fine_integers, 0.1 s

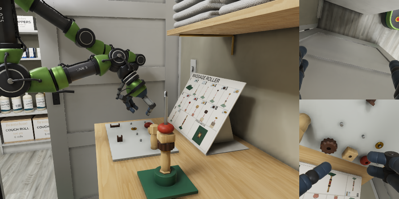R 504 -223 132, 27 23 -93, -44 89 9, 51, tips 0 -35 132, 12 34 133, -12 33 133. L 637 241 108, 0 0 -100, -100 0 0, 126, tips 0 75 145, 12 -74 147, -12 -74 147. Base. Camera 141 -995 378, 45 87 -22, 89 -46 -1
50397,-22333,13245,-6199,27352,2446,5082,0,-3453,13198,1151,3370,13315,-1152,3309,13295,63653,24123,10755,22188,-22224,-31,12610,0,7519,14542,1151,-7410,14652,-1152,-7410,14652,0,0,0

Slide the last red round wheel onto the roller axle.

55352,-16108,11366,-7643,27072,2698,5102,0,-3448,13205,1152,3392,13348,-1151,3384,13322,63644,24133,10738,22189,-22225,-12,12610,0,7519,14542,1151,-7410,14652,-1152,-7410,14652,3,13,6
